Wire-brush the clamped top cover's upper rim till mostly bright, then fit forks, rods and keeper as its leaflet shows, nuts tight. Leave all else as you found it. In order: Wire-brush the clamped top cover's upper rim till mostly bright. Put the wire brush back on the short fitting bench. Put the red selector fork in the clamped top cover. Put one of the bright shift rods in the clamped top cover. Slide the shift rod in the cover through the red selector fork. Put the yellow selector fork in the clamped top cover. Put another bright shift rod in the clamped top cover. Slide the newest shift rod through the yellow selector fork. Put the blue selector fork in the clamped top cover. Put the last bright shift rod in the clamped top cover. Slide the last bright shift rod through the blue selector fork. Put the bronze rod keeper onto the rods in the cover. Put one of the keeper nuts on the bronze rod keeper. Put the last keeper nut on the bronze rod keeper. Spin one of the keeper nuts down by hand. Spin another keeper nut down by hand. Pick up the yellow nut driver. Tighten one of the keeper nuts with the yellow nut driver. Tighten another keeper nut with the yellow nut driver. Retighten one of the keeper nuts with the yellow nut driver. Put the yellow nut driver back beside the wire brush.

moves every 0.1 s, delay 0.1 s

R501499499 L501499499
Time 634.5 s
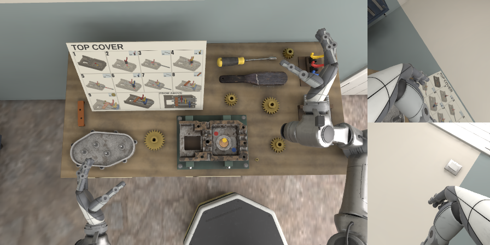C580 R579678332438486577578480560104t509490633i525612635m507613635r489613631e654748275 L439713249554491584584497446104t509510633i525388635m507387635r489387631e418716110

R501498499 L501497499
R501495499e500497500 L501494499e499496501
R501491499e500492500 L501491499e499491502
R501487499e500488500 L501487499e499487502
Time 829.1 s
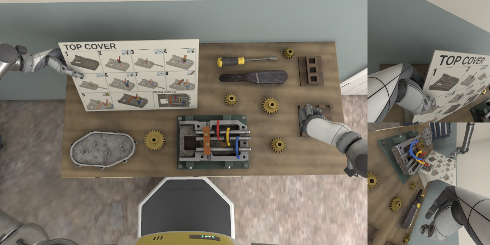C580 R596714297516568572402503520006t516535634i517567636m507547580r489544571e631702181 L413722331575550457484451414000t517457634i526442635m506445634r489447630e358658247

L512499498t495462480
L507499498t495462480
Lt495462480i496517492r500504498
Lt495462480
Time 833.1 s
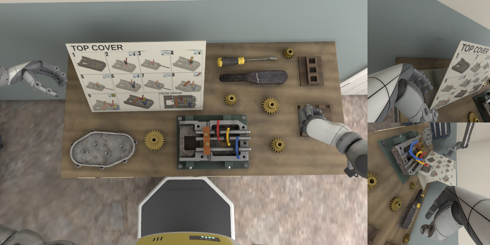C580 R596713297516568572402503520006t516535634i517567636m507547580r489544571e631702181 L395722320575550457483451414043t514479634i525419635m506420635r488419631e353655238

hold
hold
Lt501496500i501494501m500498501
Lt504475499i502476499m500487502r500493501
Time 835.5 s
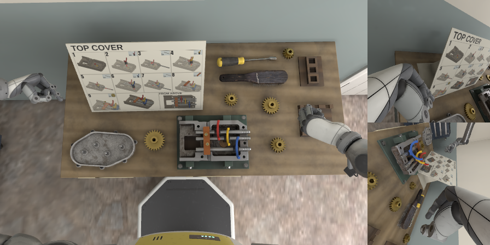C580 R596714297516568572402503520006t516535634i517567636m507547580r489544571e631702180 L396722307574551457483452414000t522452587i519448634m506453580r489457572e348648227

L549502482514511502500
L555502490516512503500
L557502493517513503500
L556502493517513502500e504508513
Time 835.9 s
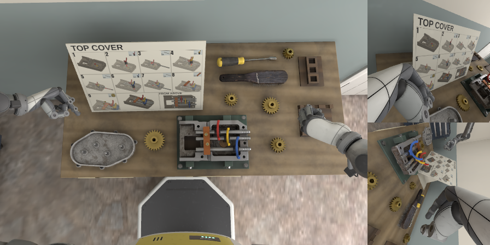C580 R596714297516568572402503520006t516535634i517567636m507547580r489544571e631702181 L414724298567561457472467410000t522452587i519449634m506453580r489457572e347646223

L556502493517513502500e505511515
L556503493517513502500
L556503493517512502500
L556502493517512502500
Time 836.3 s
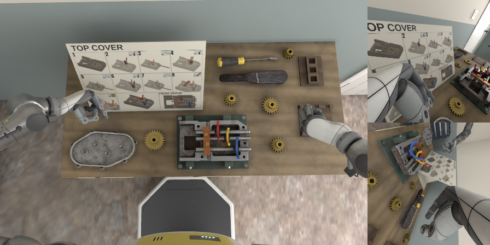C580 R596714297516568572402503520006t516535634i517567636m507547580r489544571e631702181 L434725296557572460457485411000t522452587i519449634m506453580r489457572e349650228

L557502492517513502500
L557503492518513502500
L556503492518512503500
L556504492518512503500
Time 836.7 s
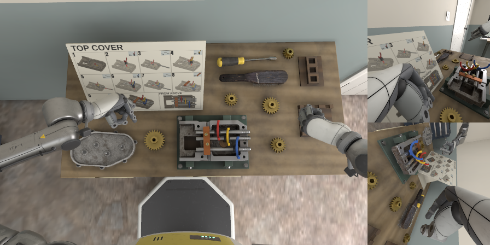C580 R596714297516568572402503520006t516535634i517567636m507547580r489544571e631702181 L457727293548582469441504419000t522452587i519449634m506453580r489457572e354664235

L555504493517512502500
L555504492517512502500
L555504492517512502500
L555504492517513502500
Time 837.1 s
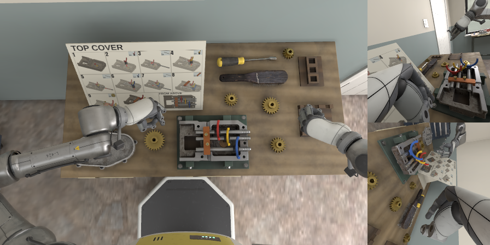C580 R596714297516568572402503520006t516535634i517567636m507547580r489544571e631702181 L480729291540590482427519434000t522452587i519449634m506453580r489457572e366684242

L554504492517513502500
L553504492517512502500
L545507493515510502500
L534513494511508502500
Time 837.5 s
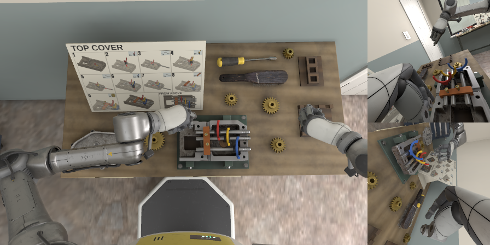C580 R597714297516568572402503520006t516535634i517567636m507547580r489544571e631702181 L502731289535594498416530455000t522452587i519449634m506453580r489457572e383699251

L519517496507505501500
L507518498
L501513498
L499506499
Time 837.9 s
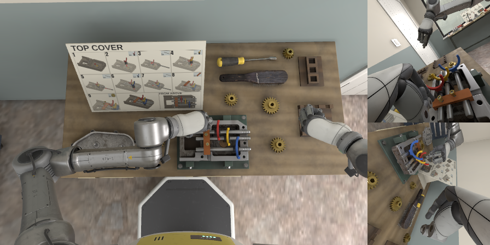C580 R597714297516568572402503520006t516535634i517567636m507547580r489544571e631702181 L515737288532594508411533469000t522452587i519449634m506453580r489457572e392706252

hold
hold
L499499499
hold
hold
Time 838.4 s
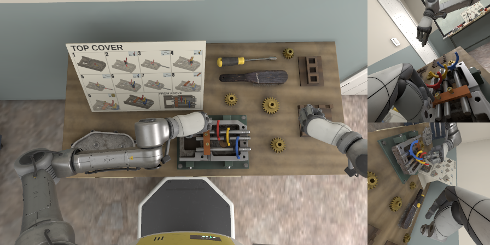C580 R597714297516568572402503520006t516535634i517567636m507547580r489544571e631702181 L516739288533594508411534468000t522452587i519449634m506453580r489457572e393707251

L498499499
hold
L498499499
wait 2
L504500498
